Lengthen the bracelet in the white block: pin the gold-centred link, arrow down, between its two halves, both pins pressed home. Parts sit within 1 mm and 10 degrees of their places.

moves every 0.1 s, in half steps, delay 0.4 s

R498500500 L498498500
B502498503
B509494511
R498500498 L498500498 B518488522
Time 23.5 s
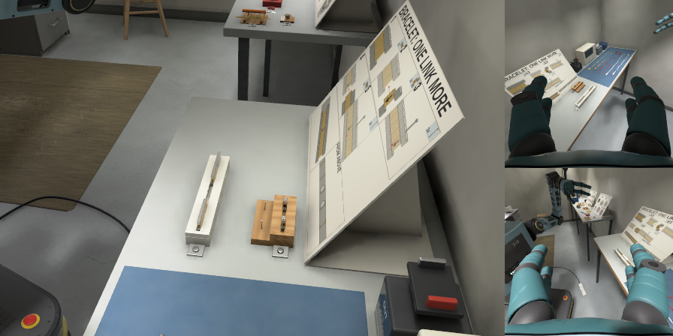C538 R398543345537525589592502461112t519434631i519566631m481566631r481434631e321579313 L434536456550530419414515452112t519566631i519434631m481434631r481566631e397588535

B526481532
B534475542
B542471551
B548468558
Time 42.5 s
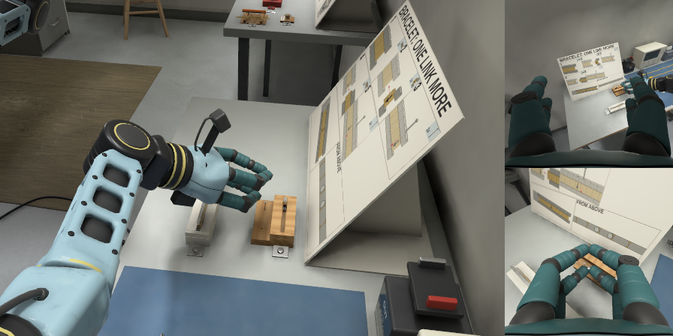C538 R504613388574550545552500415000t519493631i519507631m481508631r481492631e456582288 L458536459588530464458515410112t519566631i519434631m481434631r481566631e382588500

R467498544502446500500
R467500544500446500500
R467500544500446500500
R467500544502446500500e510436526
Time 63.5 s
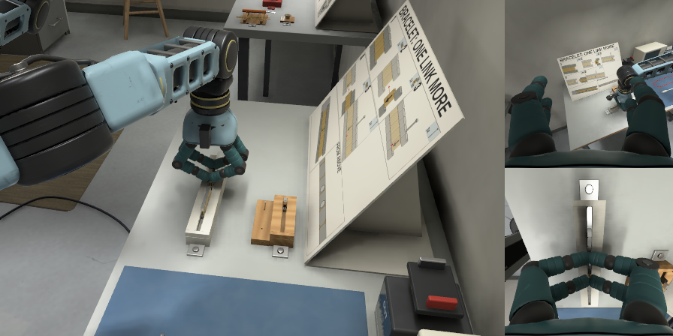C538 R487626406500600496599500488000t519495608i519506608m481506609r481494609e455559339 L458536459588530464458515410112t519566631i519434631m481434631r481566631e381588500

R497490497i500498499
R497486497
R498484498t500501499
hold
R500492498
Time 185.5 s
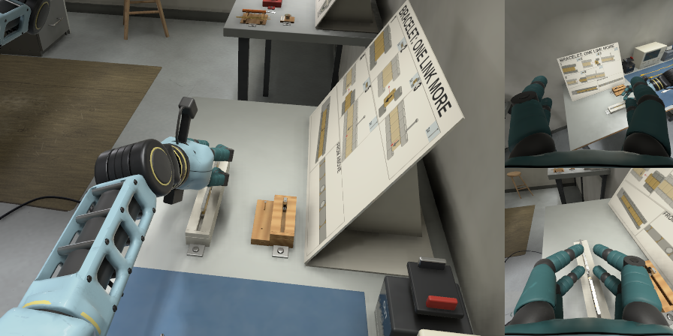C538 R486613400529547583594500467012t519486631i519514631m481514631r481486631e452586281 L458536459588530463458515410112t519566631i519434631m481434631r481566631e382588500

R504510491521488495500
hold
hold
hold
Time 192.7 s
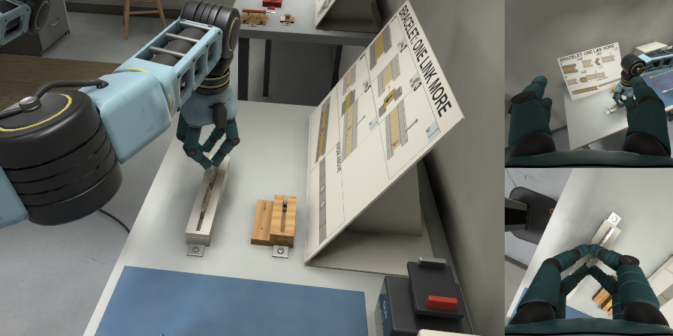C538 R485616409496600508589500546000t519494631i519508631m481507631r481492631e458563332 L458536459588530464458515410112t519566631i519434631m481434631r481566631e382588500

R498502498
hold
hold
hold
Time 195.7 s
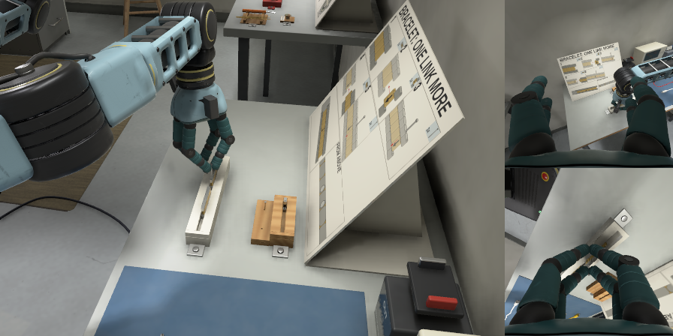C538 R484620410508599487584500554000t519494631i519508631m481507631r481492631e453562345 L458536459588530464458515410112t519566631i519434631m481434631r481566631e382588500

R498502498
R498502498
R498502498
hold
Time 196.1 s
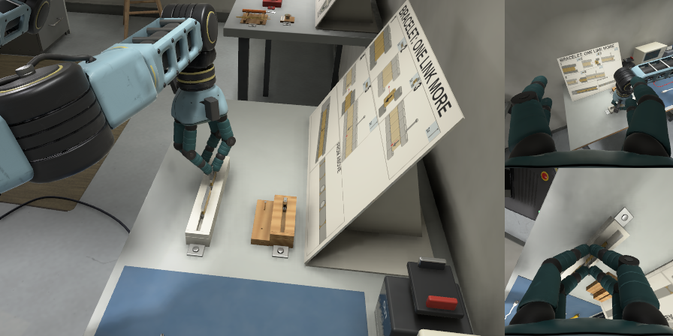C538 R484620410508599487584500554000t519494631i519508631m481507631r481492631e454562344 L458536459588530464458515410112t519566631i519434631m481434631r481566631e382588500

hold
hold
hold
hold
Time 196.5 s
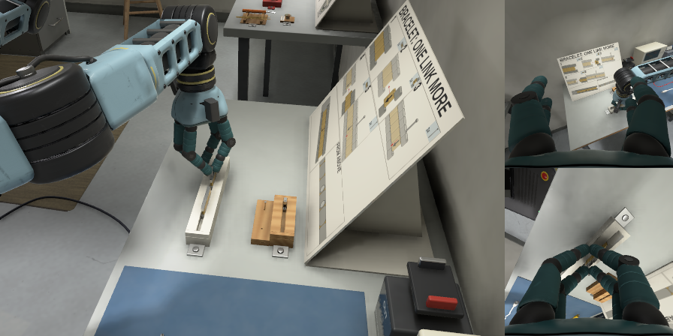C538 R484621410508599487584500554000t519494631i519508631m481507631r481492631e454563345 L458536459588530464458515410112t519566631i519434631m481434631r481566631e382588500

hold
hold
hold
hold
hold
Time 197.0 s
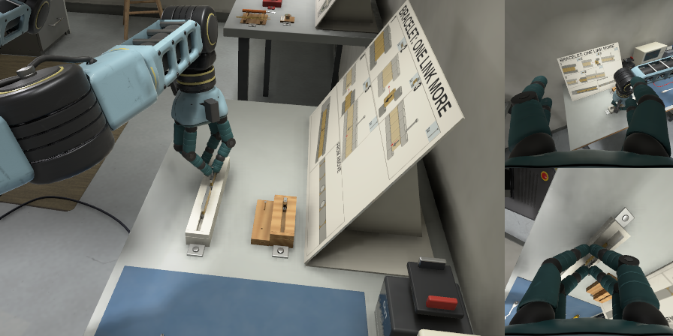C538 R484621410508599487584500554000t519494631i519508631m481507631r481492631e454563345 L458536459588530464458515410112t519566631i519434631m481434631r481566631e382588500

R497500497
R497502497
hold
R499504496
hold
R500504498t500502499m500498499r500502499
R498502498
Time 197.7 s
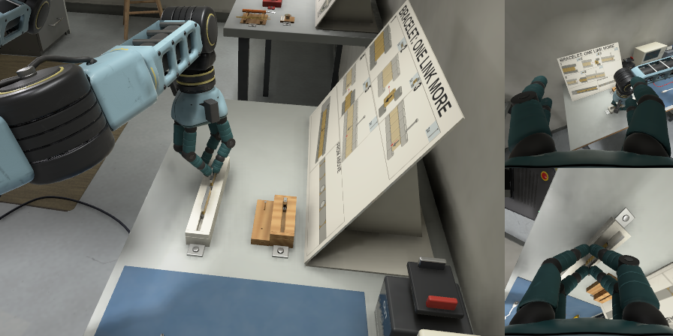C538 R484621410508599487584500554000t519494631i519508631m481507631r481492631e454563344 L458536459588530464458515410112t519566631i519434631m481434631r481566631e382588500

hold
hold
Ri500497499
hold
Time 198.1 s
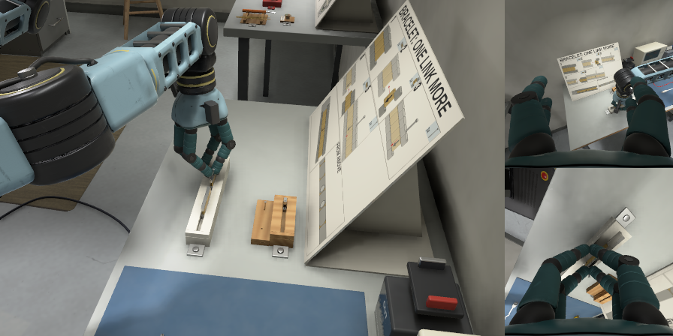C538 R484622410508599487584500554000t519494631i519508631m481507631r481493631e454563344 L458536459588530464458515410112t519566631i519434631m481434631r481566631e382588500

hold
R499500496
hold
hold
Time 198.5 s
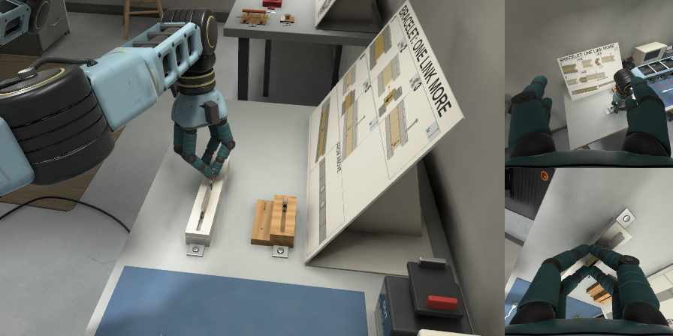C538 R484622410508599487584500554000t519494631i519508631m481507630r481493630e454563345 L458536459588530464458515410112t519566631i519434631m481434631r481566631e382588500

hold
hold
hold
R498500498
hold
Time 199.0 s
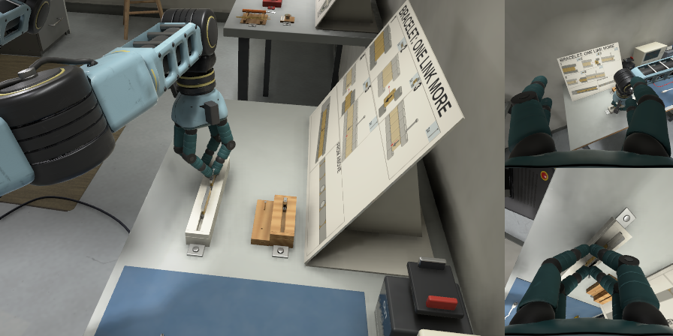C538 R484622410508599487584500554000t519494631i519508631m481507631r481494630e454563344 L458536459588530464458515410112t519566631i519434631m481434631r481566631e382588500

hold
hold
hold
R498500498
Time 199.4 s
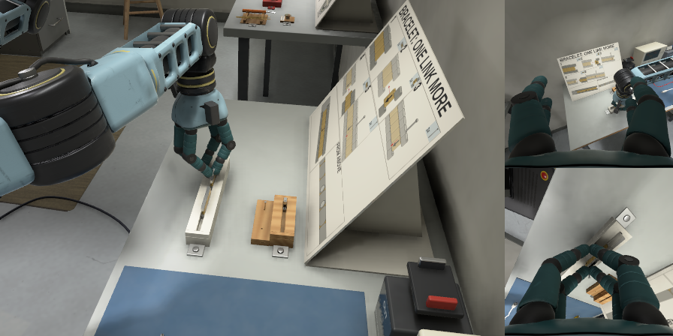C538 R484622410508599487584500554000t519494631i519508631m481507630r481494630e454563344 L458536459588530464458515410112t519566631i519434631m481434631r481566631e382588500

hold
R496498501
hold
R497498503
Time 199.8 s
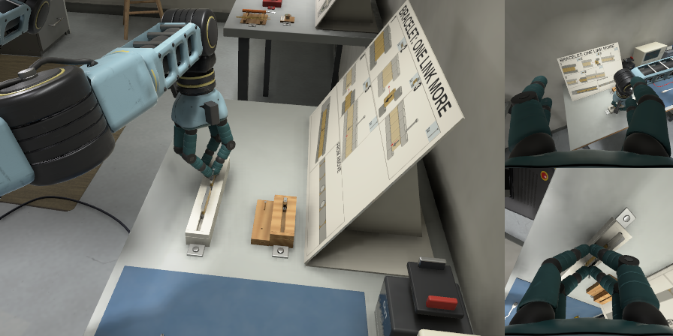C538 R484622410508599487584500554000t519494631i519508631m481507630r481494630e454563345 L458536459588530464458515410112t519566631i519434631m481434631r481566631e382588500

hold
R496498501
R496498501
hold
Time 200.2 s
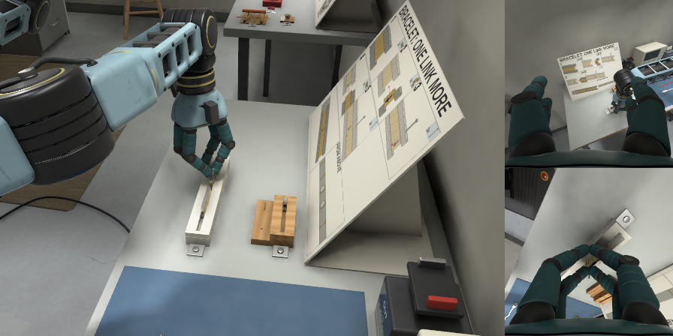C538 R484622410508599487584500554000t519494631i519508631m481507631r481494630e454563345 L458536459588530464458515410112t519566631i519434631m481434631r481566631e382588500

R496500501
hold
hold
hold
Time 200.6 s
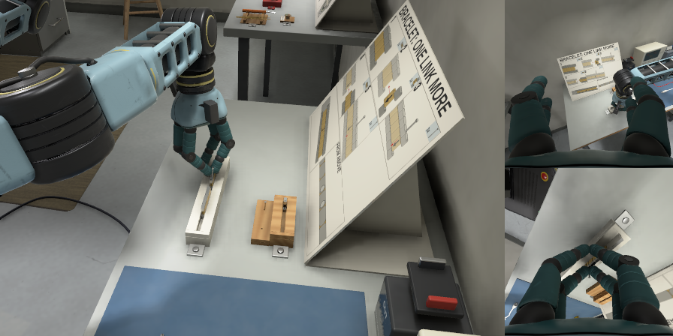C538 R484622411508599487584500554000t519494631i519508631m481507631r481494630e453563345 L458536459588530464458515410112t519566631i519434631m481434631r481566631e382588500

hold
Rm500497499
hold
hold
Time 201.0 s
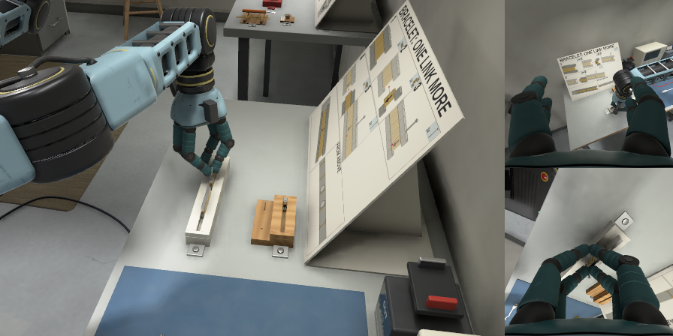C538 R484622411509599487584500554000t519494631i519508631m481508631r481493630e453563346 L458536459588530464458515410112t519566631i519434631m481434631r481566631e382588500

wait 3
Rt500500499i500499500m500499500r500501500
Rt500496500i500502500m500502500r500497500
Rt500493500i500506500m500506500r500494500
Rt500493500i500506500m500506500r500493500
Rm500506500
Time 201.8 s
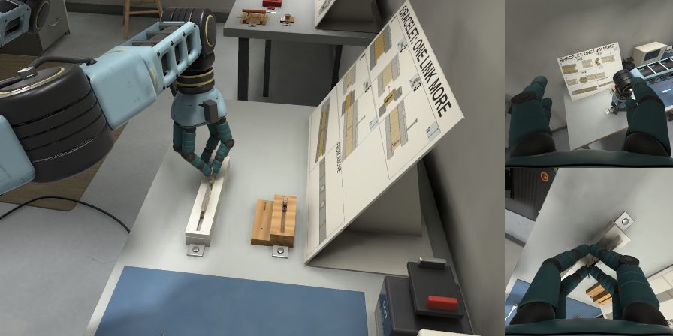C538 R483622411508599487584500554000t519494631i519508631m481508631r481493631e453563346 L458536459588530464458515410112t519566631i519434631m481434631r481566631e382588500

Rm500503500
hold
hold
hold
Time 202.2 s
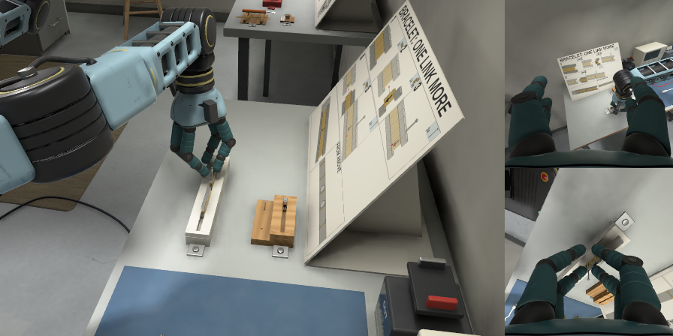C538 R483622411508599487584500554009t519487631i519512631m481512631r481488631e453563346 L458536459588530464458515410112t519566631i519434631m481434631r481566631e382588500

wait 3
R497492497
R497484497
R498470498
R496458501
R496460501
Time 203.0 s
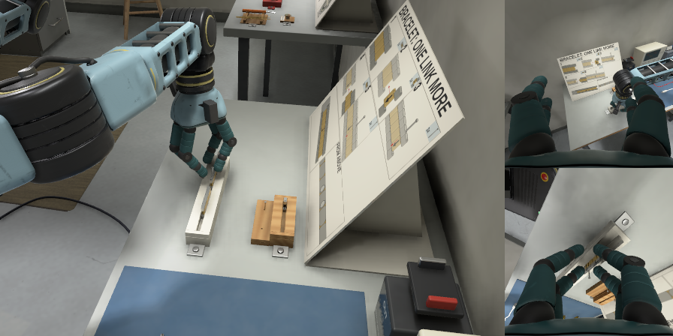C538 R483622411508599487584500554011t519486631i519514631m481514631r481486631e453563346 L458536459588530464458515410112t519566631i519434631m481434631r481566631e382588500

R496472501
hold
hold
hold
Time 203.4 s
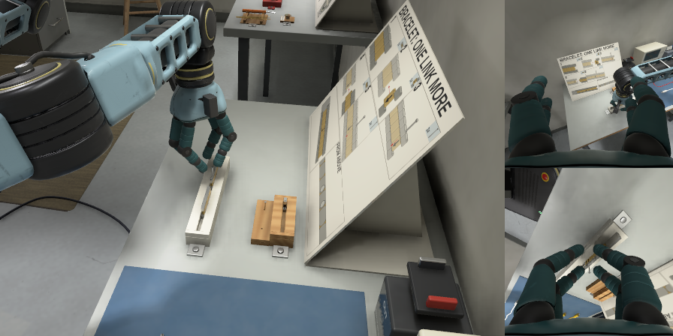C538 R483619411508599487584500554011t519486631i519514631m481514631r481486631e453562346 L458536459588530464458515410112t519566631i519434631m481434631r481566631e382588500

hold
hold
hold
hold
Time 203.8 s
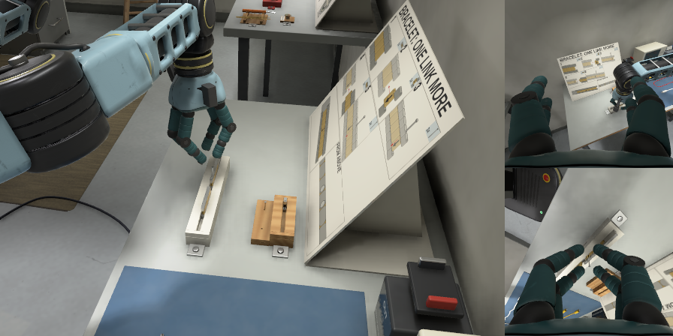C538 R483615411508599487584500554011t519486631i519514631m481514631r481486631e452560346 L458536459588530464458515410112t519566631i519434631m481434631r481566631e382588500

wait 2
R501496496507512505500
R503494495514526507500
R507492494521536510500
R507490494525542511500
R507490494527544510500
R507492494527544510500
R505492493527544508500e517498451
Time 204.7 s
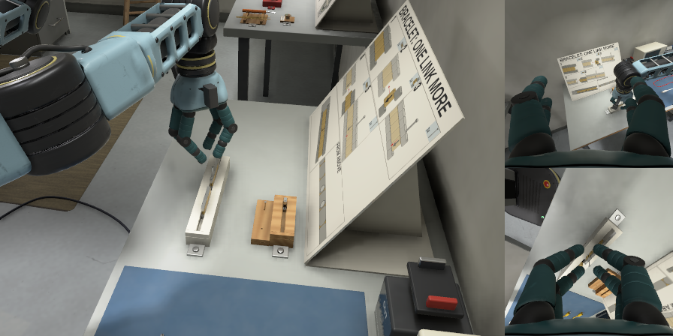C538 R484615411506599490588500548011t519486631i519514631m481514631r481486631e453561345 L458536459588530464458515410112t519566631i519434631m481434631r481566631e382588500

R505494493528544506500e517494447
R504494491528544504500
R504494491528544504500
R504494491529542502500
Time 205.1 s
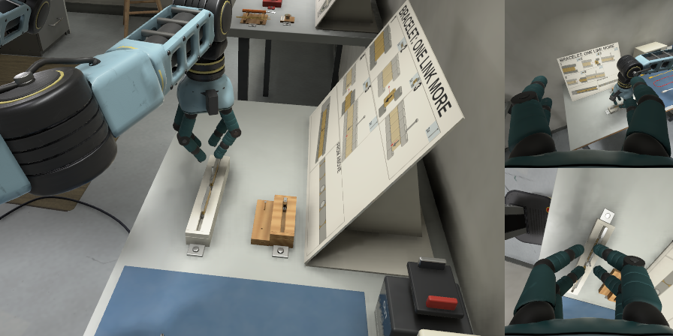C538 R485614411499600504596500527011t519486631i519514631m481514631r481486631e456561339 L458536459588530464458515410112t519566631i519434631m481434631r481566631e382588500

R504494491529542500500
R504496491528544498500
R504496491528544496500
R502496489527544494500
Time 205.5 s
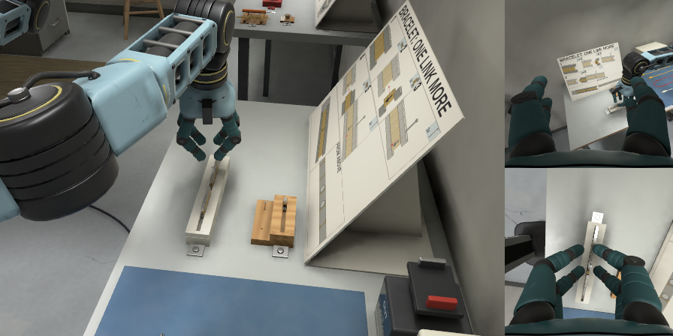C538 R486613411500598518600499503011t519486631i519514631m481514631r481486631e458560330 L458536459588530463458515410112t519566631i519434631m481434631r481566631e382588500

R502494489527544494500
R500494490527544492500
R500496490526544490500
R498498490524544488500
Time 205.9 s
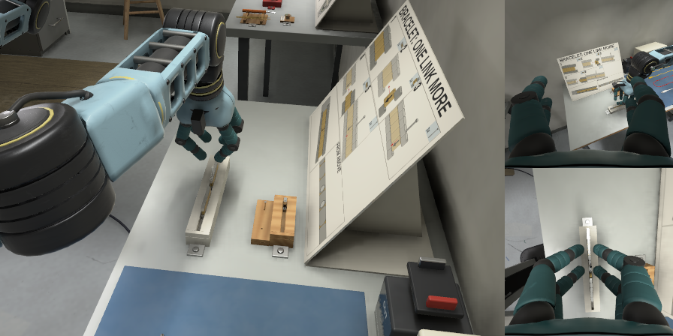C538 R487612410507595532598499480011t519486631i519514631m481514631r481486631e460560320 L458536459588530463458515410112t519566631i519434631m481434631r481566631e382588500

R498496490524544488500
R496498491524544486500
R498498490522544487500
R496498493519544485500
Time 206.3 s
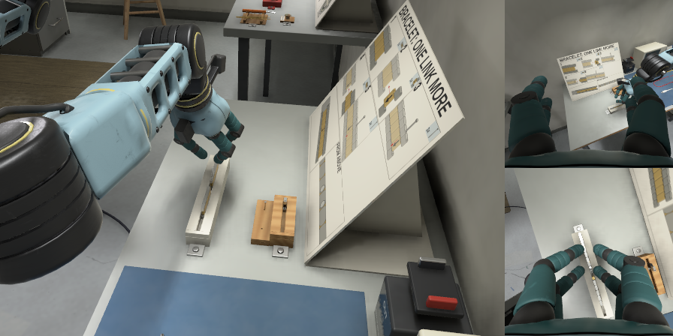C538 R488612409521589541590499457011t519486631i519514631m481514631r481486631e459558312 L458536459588530463458515410112t519566631i519434631m481434631r481566631e382588500

R496498493519544483500
R496498493516546482500
R496500493516546482500
R495498495514548482500e496486538
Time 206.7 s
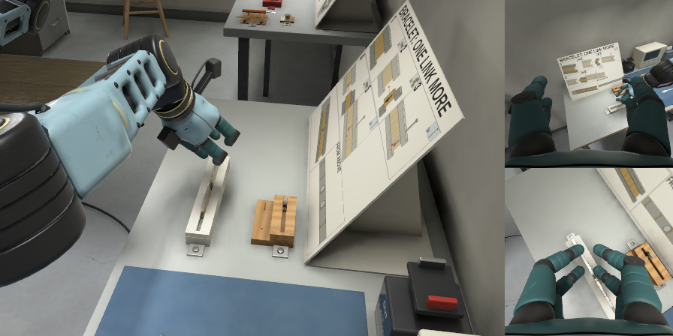C538 R488611408537581545577499437011t519486631i519514631m481514631r481486631e458555308 L458536459588530463458515410112t519566631i519434631m481434631r481566631e382588500

R495500495514548480500
R495500495512548479500
R495500495510548479500
R495500497508548480500
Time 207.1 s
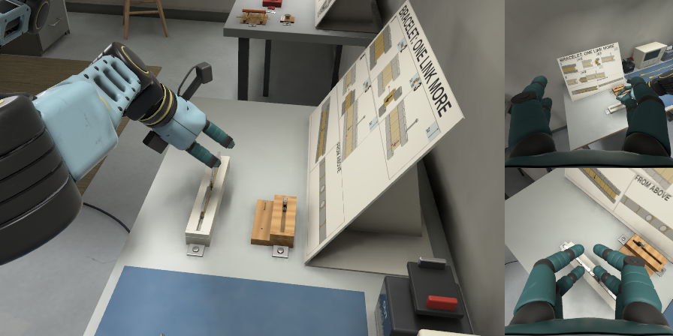C538 R488611407555573540560499420011t519486631i519514631m481514631r481486631e457552310 L458536459588530464458515410112t519566631i519434631m481434631r481566631e382588500

R495500497508548480500
R495500497506548480500
R493502497503548479500
R493502497501548479500
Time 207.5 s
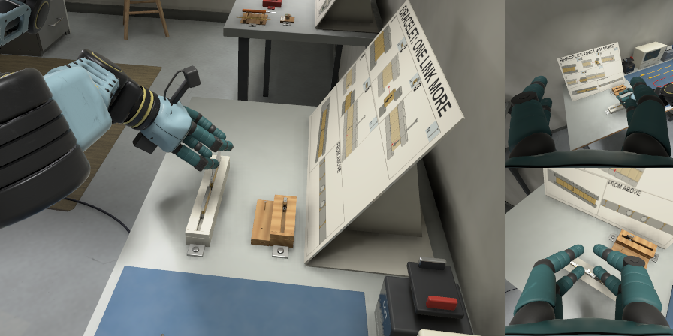C538 R488611406571565528538500407011t519486631i519514631m481514631r481486631e457551317 L458536459588530464458515410112t519566631i519434631m481434631r481566631e382588500

R494502499502546481500
R494502499501534485500
hold
hold
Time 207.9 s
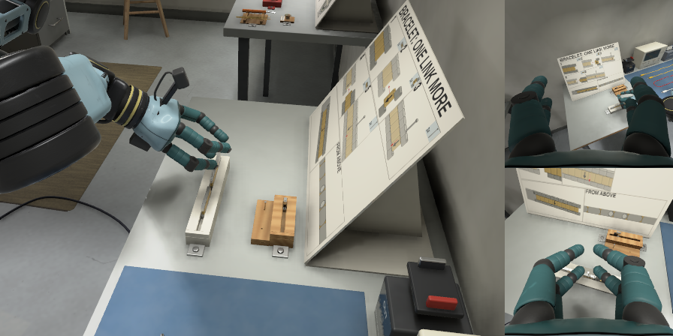C538 R488612406582556511513500401011t519486631i519514631m481514631r481486631e456552328 L458536459588530464458515410112t519566631i519434631m481434631r481566631e381588500

hold
hold
hold
hold
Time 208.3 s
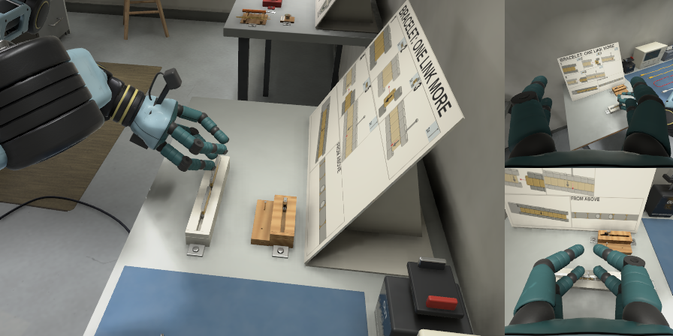C538 R488612405586550496496500400011t519486631i519514631m481514631r481486631e454554338 L458536459588530464458515410112t519566631i519434631m481434631r481566631e381588500

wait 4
R501498494t500504500i500495500m500496500r500504500
R504500489
Rt500504500i500495500m500495500r500504500
R502500491t500504500i500495500m500495500r500504500
Rt500504500i500495500m500495500r500504500
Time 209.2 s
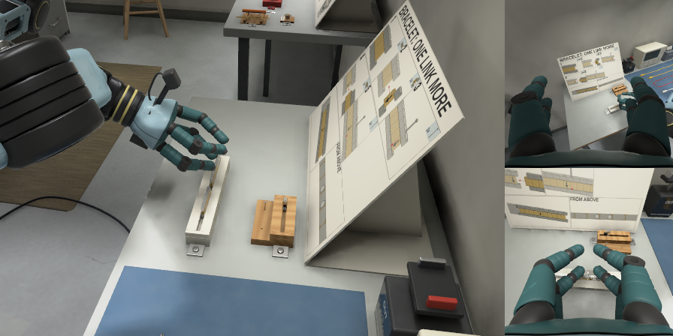C538 R488612405587550496495500400011t519486631i519514631m481514631r481486631e453554339 L458536459588530464458515410112t519566631i519434631m481434631r481566631e381588500

Rt500504500i500495500m500495500r500504500
R497498497t500504500i500497500m500496500r500504500
Rt500502499i500496498m500498499r500502499
Rt500504499i500493497m500495498r500505498
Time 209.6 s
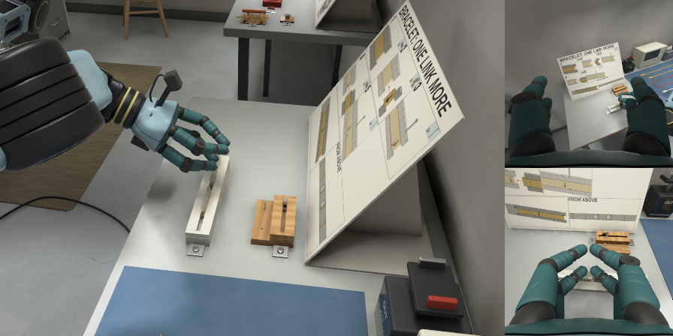C538 R488612404587550496495500400001t519491631i519508631m481509631r481490631e454554338 L458536459588530464458515410112t519566631i519434631m481434631r481566631e381588500

R498502498i500492497m500494498r500506498
R500506498t500504498m500494498
R498508498t500504498r500505498
R497510497
R497510497i500494497
R497512497t500503499
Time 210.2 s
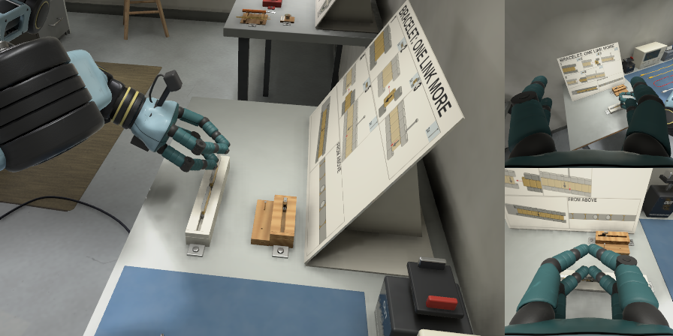C538 R488612404587550496495500400000t519493631i519506631m481506631r481493631e454554337 L458536459588530464458515410112t519566631i519434631m481434631r481566631e381588500

R498510498m500495498
R498512498
R498512498i500495497
R497514497t500503498r500504498
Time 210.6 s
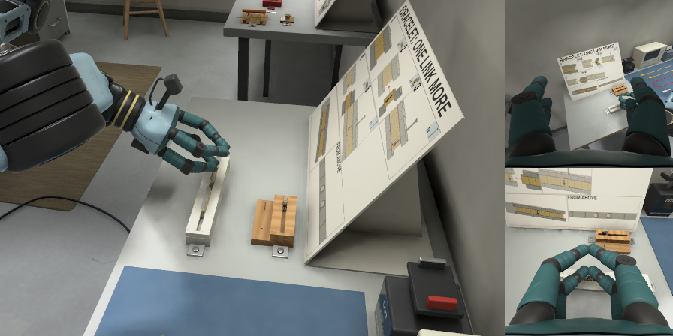C538 R488613404587550496495500400000t519493631i519506632m481506631r481493631e454554338 L458536459588530464458515410112t519566631i519434631m481434631r481566631e381588500

R497514497m500496497
R499512496
R498512498t500502499m500496498
R498512498i500495498r500503499
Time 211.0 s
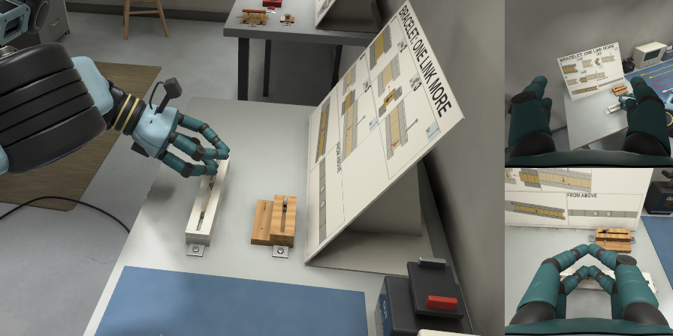C538 R488615404587550496495500400000t519493631i519505631m481506631r481493631e454555338 L457536459588530464458515410112t519566631i519434631m481434631r481566631e381588500

R500514498
R500516498
Rr500502499
Ri500496498
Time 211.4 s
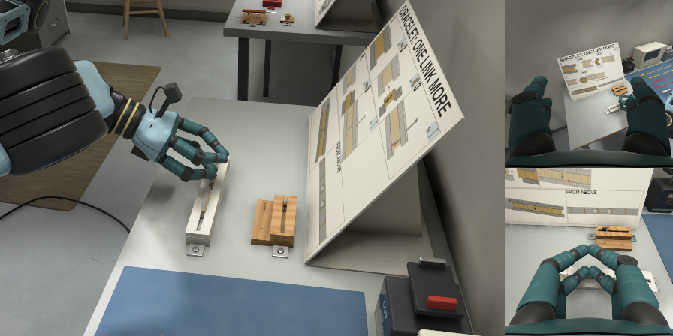C538 R488617404587550496495500400000t519493631i519506631m481506631r481494630e454556339 L457536459588530464458515410112t519566631i519434631m481434631r481566631e381588500

R497506497m500496498
Rt500502499
hold
hold
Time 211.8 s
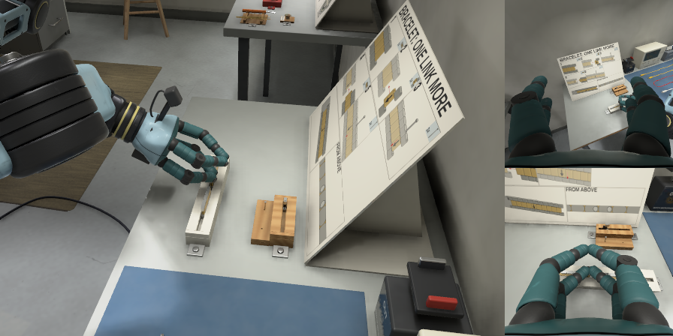C538 R488618404587550496495500400000t519493631i519506631m481507631r481494630e454557339 L458536459588530464458515410112t519566631i519434631m481434631r481566631e381588500

R500498498t500501499i500497498m500498498r500501499
R500490498t500496500i500504500m500504500r500496501
R499482496498492502500t500490500i500511500m500510500r500490501
R498474492498482502500t500490501i500512501m500512501r500489501
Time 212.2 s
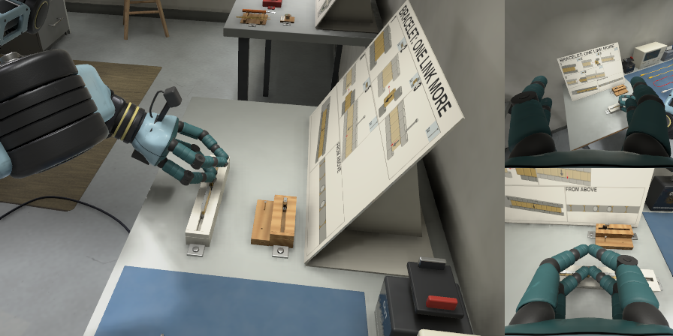C538 R488618404587550496495500400000t519493631i519506631m481506631r481493630e454557339 L457536459588530464458515410112t519566631i519434631m481434631r481566631e381588500

R496476491498468502500m500509501
R497482488497458503500r500496500
R497490488497452503500i500501500m500501500
R499494488497450505500t500501500
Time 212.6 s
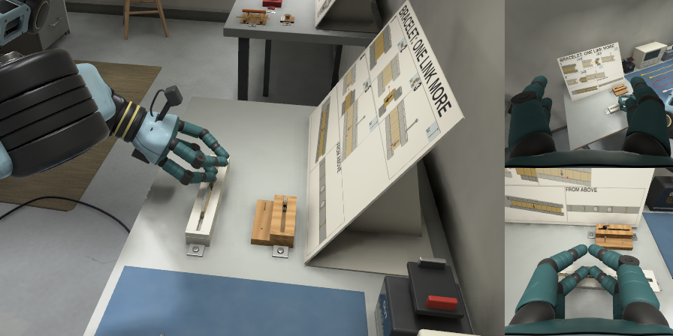C538 R488618404586550496496500400003t519489630i519509631m481509630r481491630e454556338 L458537459588530464458515410112t519566631i519434631m481434631r481566631e381588500

R497496488497448505500m500499500r500501500
R497496488497448505500e501482416
R497498488497446505500e497484416
R497498488497446505500t500501500i500499500m500499500
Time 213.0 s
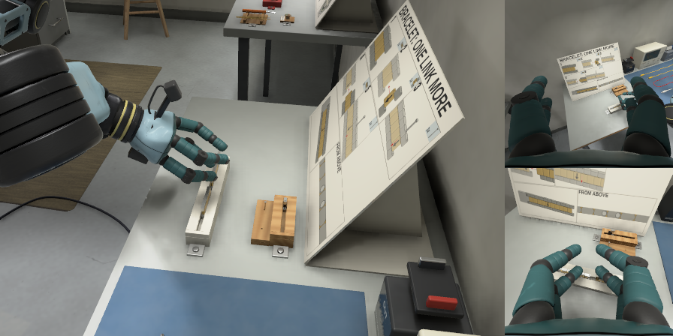C538 R488615403585552512515498401019t519482631i519518631m481518631r481483631e456552329 L458536459588529463458515410112t519566631i519434631m481434631r481566631e381588500

R497498488497446505500
R497500488497446505500
R497500488497446505500
R497500486497448505500
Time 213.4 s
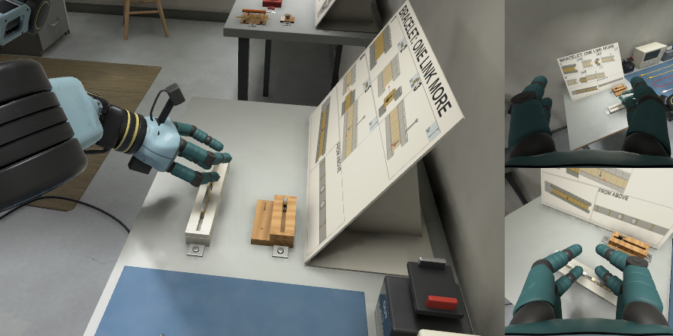C538 R488614402577554533541497409018t519483631i519517631m481517631r481483631e456549317 L458536459588529463458515410112t519566631i519434631m481434631r481566631e382588500

R497498488497448505500
R497500488495446505500e483492451
R497500488495446505500e479478470
R498498490497446505500e473458492
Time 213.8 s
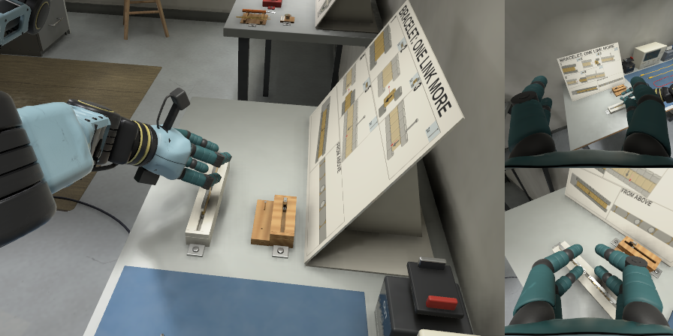C538 R487615401563557553566497425016t519484631i519516631m481516631r481484631e455548304 L458536459588530463458515410112t519566631i519434631m481434631r481566631e382588500

R500498490497446505500
R500496490499448504500
R502496489499448504500
R501494487497450505500e473442570
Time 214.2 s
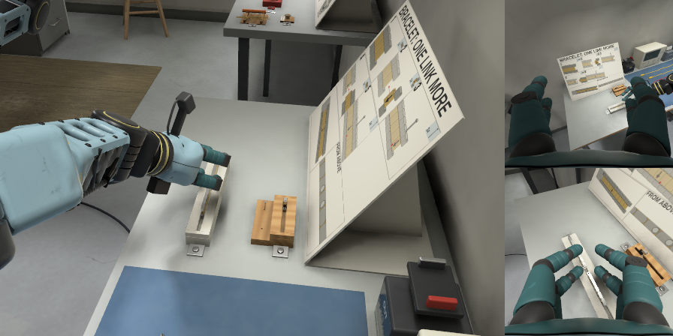C538 R486615400545560566584497446016t519484631i519516631m481516631r481484631e452547296 L458536459588530463458515410112t519566631i519434631m481434631r481566631e382588500

R500496490497464505500e483464553
R498498490497478503500
hold
R497500497
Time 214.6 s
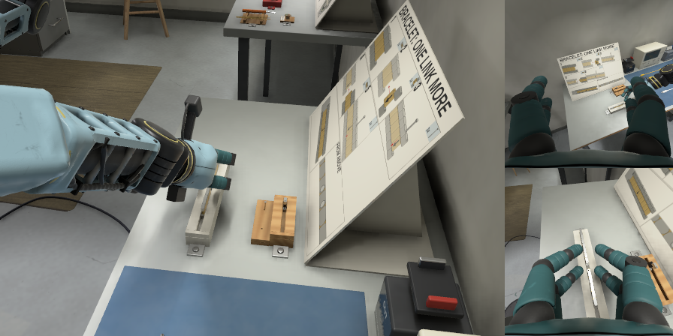C538 R486615399523562575596498472016t519484631i519516631m481516631r481484631e447537301 L458536459588530464458515410112t519566631i519434631m481434631r481566631e382588500

hold
hold
R497514495
R497528488
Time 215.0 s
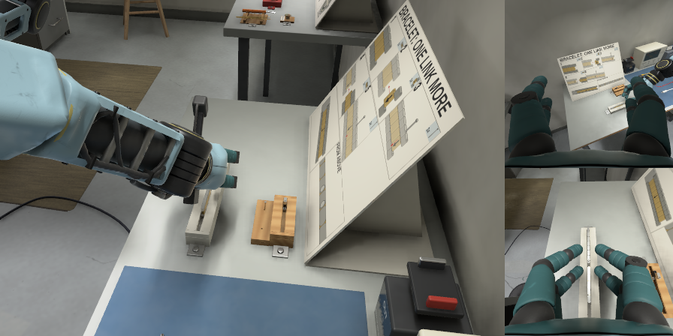C538 R486615398510563577599500488016t519484631i519516631m481516631r481484631e445532307 L458536459588530464458515410112t519566631i519434631m481434631r481566631e382588500

R497534486
R497532486
hold
R497512495
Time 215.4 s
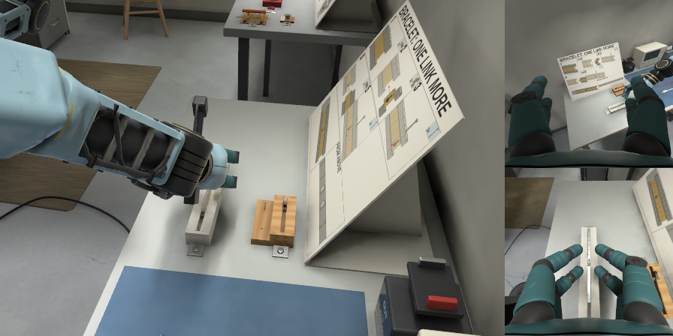C538 R486615398509563577599500488016t519484631i519516631m481516631r481484631e445533307 L458536459588530464458515410112t519566631i519434631m481434631r481566631e382588500

hold
hold
hold
Rt500505500i500494500m500495500r500504500
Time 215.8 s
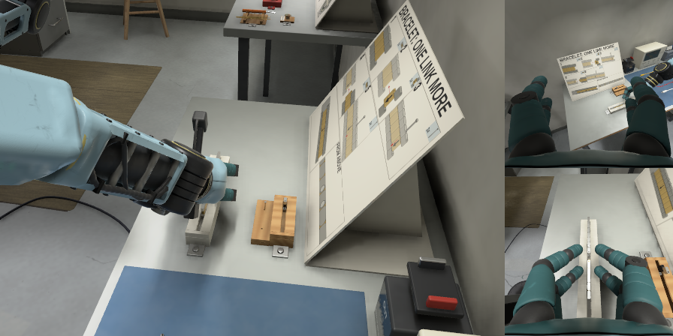C538 R486620396509563577599500488016t519484631i519516631m481516631r481484631e448536305 L458536459588530464458515410112t519566631i519434631m481434631r481566631e382588500

hold
Rt500505500r500504500
Rt500505500i500494500m500495500r500504500
Rt500505500i500494500m500495500r500504500
Rt500505500i500494500m500495500r500504500
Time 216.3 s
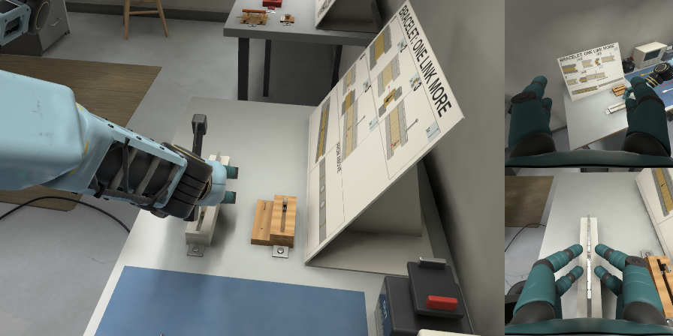C538 R486621396510563577599500488014t519485631i519516631m481515631r481484631e448537304 L458536459588530464458515410112t519566631i519434631m481434631r481566631e382588500

Rt500504500m500495500r500504500
Rt500501499i500498499m500498499r500501500
Rt500503498i500494497m500495498r500504498
Rt500503498m500495497
